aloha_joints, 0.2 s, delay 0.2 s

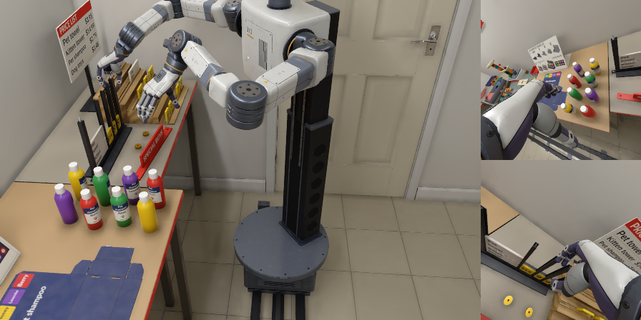R joints 72 75 -77 114 46 -80 80, 535 -417 1062, 3 -2 -100, 80 -60 4, 36, tips 15 21 124, 24 72 126, 6 72 125, -10 40 66, -21 39 60. L joints 90 24 -81 116 57 -98 87, 503 13 1147, 0 0 -100, -100 0 0, 96, tips 15 12 123, 21 -106 124, 4 -106 125, -13 -107 122, -28 -104 102. Torso joints 791. Base. Camera 884 1160 1855, -40 -69 -61, -86 52 -2
[1.568, 0.416, -1.406, 2.017, 0.988, -1.710, 1.510, 1.00, 0.015, 0.012, 0.123, 0.021, -0.106, 0.124, 0.004, -0.106, 0.125, -0.013, -0.107, 0.122, -0.028, -0.104, 0.102, 1.261, 1.304, -1.337, 1.992, 0.800, -1.393, 1.400, 0.37, 0.015, 0.021, 0.124, 0.024, 0.072, 0.126, 0.006, 0.072, 0.125, -0.010, 0.040, 0.066, -0.021, 0.039, 0.060, 0.791, 0.000, 0.000, 0.000]

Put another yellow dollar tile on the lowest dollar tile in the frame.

[1.568, 0.417, -1.407, 2.016, 0.987, -1.709, 1.509, 1.00, 0.015, 0.012, 0.123, 0.021, -0.106, 0.124, 0.004, -0.106, 0.125, -0.013, -0.107, 0.122, -0.028, -0.104, 0.102, 1.159, 1.611, -1.362, 2.131, 0.815, -1.176, 1.366, 0.37, 0.015, 0.021, 0.124, 0.024, 0.073, 0.125, 0.006, 0.073, 0.125, -0.010, 0.040, 0.066, -0.021, 0.039, 0.059, 0.791, 0.000, 0.000, 0.000]
